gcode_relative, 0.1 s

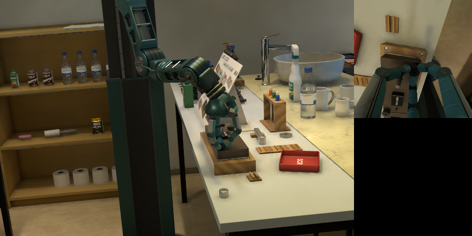R 439 267 910, -1 0 -100, -34 -94 1, 18, tips 0 -15 150, 17 10 152, -15 8 152. Base. Camera 1803 53 1373, -96 6 -26, 8 99 -7

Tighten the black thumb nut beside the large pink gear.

G91 G1 X-0.1 Y-0.1 Z0.4 A-0.1 B0.0 C-1.0 S2.8
